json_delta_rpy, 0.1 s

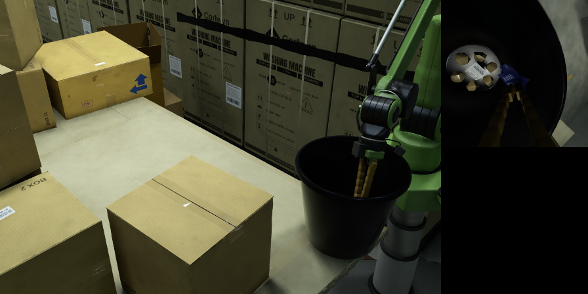R 383 481 1121, 14 33 -93, -24 93 29, 0. Camera 713 1433 1912, 3 -84 -54, -100 -3 -2

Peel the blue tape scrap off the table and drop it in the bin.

{"arm": {"position": {"x": 0.1, "y": 0.8, "z": -2.8}, "rotation": {"roll": 0.2, "pitch": 0.0, "yaw": 0.0}, "grip": 0.21}}
